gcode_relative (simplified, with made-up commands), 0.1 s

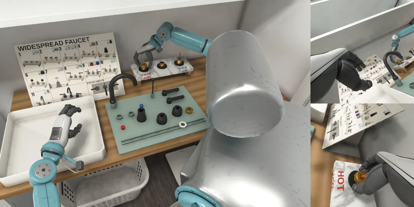R 659 -373 91, -1 0 -100, 96 27 -1, 40, tips 15 19 124, 21 74 125, 4 74 126. L 588 109 148, 35 -78 -52, -37 39 -84, 40, tips 15 -19 124, 21 -75 125, 4 -74 125. Base. Camera 81 375 709, 40 -60 -69, -82 -57 2

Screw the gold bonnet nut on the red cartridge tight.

T1 G91 G1 X-0.4 Y-0.4 Z0.0 A0.1 B0.2 C8.7 S40.2
T1 M100 (middle) 1.0 -0.1 0.0
T2 G91 G1 X0.0 Y0.0 Z0.0 A0.0 B0.0 C0.0 S40.4
